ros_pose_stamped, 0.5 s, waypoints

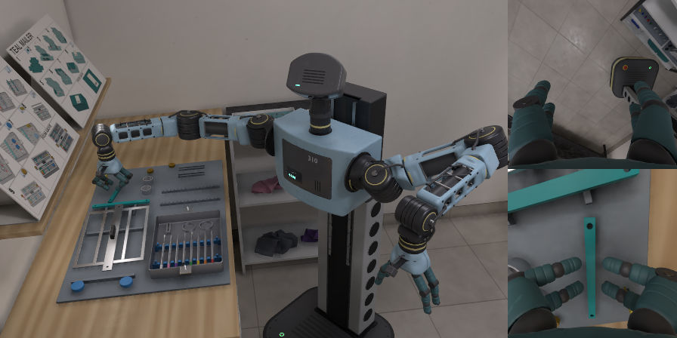R 453 -631 24, 0 0 -100, 64 -77 0, 23, tips 19 -20 109, 19 19 109, -19 19 109, -19 -19 109. L 252 440 111, 0 0 -100, 0 -100 0, 112, tips 19 66 131, 19 -66 131, -19 -66 131, -19 66 131. Base. Camera 1056 860 980, -56 -65 -51, -73 68 -6
right_pose: {position: {x: 0.4534, y: -0.6313, z: 0.0235}, orientation: {x: -0.941, y: -0.339, z: 0.000, w: 0.001}}
right_gripper: {position: 0.0227}
right_thumb: {thumb_x: 0.0186, thumb_y: -0.0197, thumb_z: 0.1088}
right_index: {index_x: 0.0186, index_y: 0.0193, index_z: 0.1086}
right_middle: {middle_x: -0.0186, middle_y: 0.0193, middle_z: 0.1086}
right_ring: {ring_x: -0.0186, ring_y: -0.0194, ring_z: 0.1091}
left_pose: {position: {x: 0.2520, y: 0.4400, z: 0.1111}, orientation: {x: 1.000, y: 0.001, z: -0.001, w: 0.000}}
left_gripper: {position: 0.1117}
left_thumb: {thumb_x: 0.0186, thumb_y: 0.0661, thumb_z: 0.1310}
left_index: {index_x: 0.0186, index_y: -0.0661, index_z: 0.1310}
left_middle: {middle_x: -0.0186, middle_y: -0.0661, middle_z: 0.1310}
left_ring: {ring_x: -0.0186, ring_y: 0.0661, ring_z: 0.1310}
base: {forward: 0.0000, left: 0.0000, turn_left: 0.000}

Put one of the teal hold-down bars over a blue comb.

right_pose: {position: {x: 0.4533, y: -0.6287, z: 0.0002}, orientation: {x: -0.939, y: -0.344, z: 0.000, w: -0.001}}
right_gripper: {position: 0.0163}
right_thumb: {thumb_x: 0.0186, thumb_y: -0.0147, thumb_z: 0.1088}
right_index: {index_x: 0.0186, index_y: 0.0143, index_z: 0.1086}
right_middle: {middle_x: -0.0186, middle_y: 0.0143, middle_z: 0.1086}
right_ring: {ring_x: -0.0186, ring_y: -0.0144, ring_z: 0.1091}
left_pose: {position: {x: 0.2519, y: 0.4402, z: 0.1110}, orientation: {x: 1.000, y: 0.001, z: -0.001, w: 0.001}}
base: {forward: 0.0004, left: -0.0001, turn_left: 0.000}
